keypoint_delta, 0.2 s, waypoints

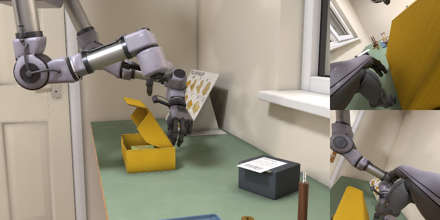R -40 119 1251, -12 74 66, 28 -61 74, 52, tips 15 13 124, 24 80 125, 5 80 126, -11 40 66, -27 37 60. L 23 324 1307, -17 95 -27, -29 21 93, 62, tips 15 -8 124, 24 -85 125, 5 -85 125, -11 -40 66, -27 -38 59. Base. Camera 1180, 0 16 99, 100 1 0

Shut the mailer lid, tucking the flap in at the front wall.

R469507493505497506502501498t500500500i500499501r500500500l500500500 L497500499500501505501499496t500500500i500500500m500500500r500500500l500500499 B500500500
